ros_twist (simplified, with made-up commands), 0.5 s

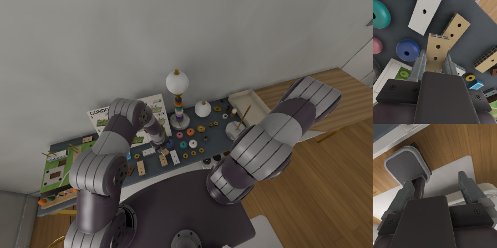R 139 -388 140, 1 -1 -100, -26 -97 1, 94. L 395 -6 68, 1 0 -100, -38 93 -1, 35. Base. Camera 8 -23 874, 52 -19 -83, -34 -94 0

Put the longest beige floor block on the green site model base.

right_twist: {linear: {x: 0.000, y: 0.001, z: 0.000}, angular: {x: 0.00, y: 0.00, z: 0.00}}
right_gripper: {position: 0.094}
left_twist: {linear: {x: 0.000, y: 0.001, z: 0.000}, angular: {x: 0.00, y: 0.00, z: 0.00}}
left_gripper: {position: 0.000}
cmd_vel: {linear: {x: 0.004, y: 0.241}, angular: {z: -0.005}}
